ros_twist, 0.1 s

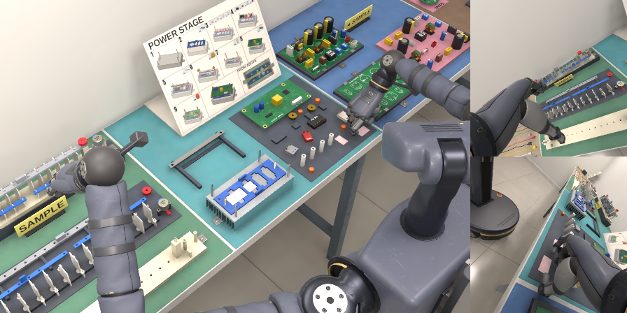R 496 -443 7, 0 0 -100, -3 100 0, 29, tips 16 17 107, 16 78 108, 7 44 74, -10 40 66, -21 39 60. L 540 420 353, 0 0 -100, -99 -17 0, 96, tips 15 12 123, 21 -106 124, 4 -106 125, -13 -107 122, -28 -104 102. Base. Camera -208 688 1333, 49 -44 -75, -65 -76 1

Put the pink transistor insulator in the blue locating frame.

right_twist: {linear: {x: 0.000, y: -0.001, z: -0.037}, angular: {x: 0.00, y: 0.00, z: 0.00}}
right_gripper: {position: 0.029}
right_thumb: {thumb_x: 0.000, thumb_y: 0.000, thumb_z: 0.000}
right_index: {index_x: 0.000, index_y: 0.000, index_z: 0.000}
right_middle: {middle_x: 0.000, middle_y: 0.000, middle_z: 0.000}
right_ring: {ring_x: 0.000, ring_y: 0.000, ring_z: 0.000}
right_little: {little_x: 0.000, little_y: 0.000, little_z: 0.000}
left_twist: {linear: {x: 0.000, y: 0.000, z: 0.000}, angular: {x: 0.00, y: 0.00, z: 0.00}}
left_gripper: {position: 0.096}
left_thumb: {thumb_x: 0.000, thumb_y: 0.000, thumb_z: 0.000}
left_index: {index_x: 0.000, index_y: 0.000, index_z: 0.000}
left_middle: {middle_x: 0.000, middle_y: 0.000, middle_z: 0.000}
left_ring: {ring_x: 0.000, ring_y: 0.000, ring_z: 0.000}
left_little: {little_x: 0.000, little_y: 0.000, little_z: 0.000}
cmd_vel: {linear: {x: 0.000, y: 0.000}, angular: {z: 0.00}}
